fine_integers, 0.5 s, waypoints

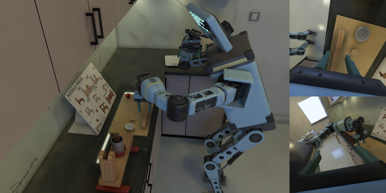R 304 -2 352, 9 96 -27, 98 -14 -16, 110. L 518 264 98, 1 0 -100, 100 10 1, 48. Base. Camera 209 1350 931, 23 -81 -55, -97 -25 -3
30441,-161,35237,-15685,-12084,-10199,11000,51773,26392,9775,21072,23207,13,4830,0,0,0

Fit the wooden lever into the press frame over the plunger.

30403,-132,35287,-15676,-12084,-10206,11000,51705,25743,8362,21005,23184,-10,4830,0,0,0
